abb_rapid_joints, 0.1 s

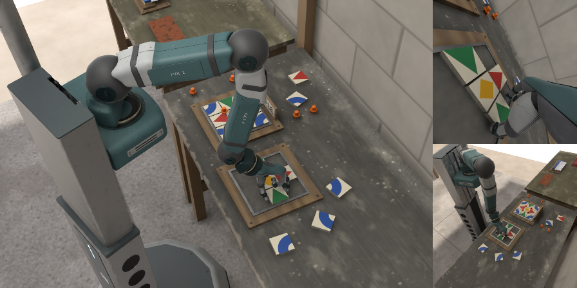R joints 43 72 123 -58 -32, 354 -280 27, -10 -34 -94, 95 -31 1, 34, tips 15 14 124, 16 80 125, 6 45 62. Torso joints 846. Base. Camera -341 -928 1340, 40 53 -75, 74 -67 -7
MoveAbsJ [42.9,72.2,123.2,-57.6,-31.6], vmax, fine, tool0;
g_MoveTo 33.6;
Set_thumb [14.9,13.5,124.3];
Set_index [15.8,79.6,125.5];
Set_middle [6.2,44.6,62.4];
Set_torso [846.4];
Set_base [0.0,0.0,0.0];

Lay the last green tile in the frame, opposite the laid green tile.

MoveAbsJ [43.1,72.3,123.0,-57.5,-31.7], vmax, fine, tool0;
g_MoveTo 19.0;
Set_thumb [14.9,16.5,124.3];
Set_index [15.9,76.6,125.5];
Set_middle [6.2,44.6,62.3];
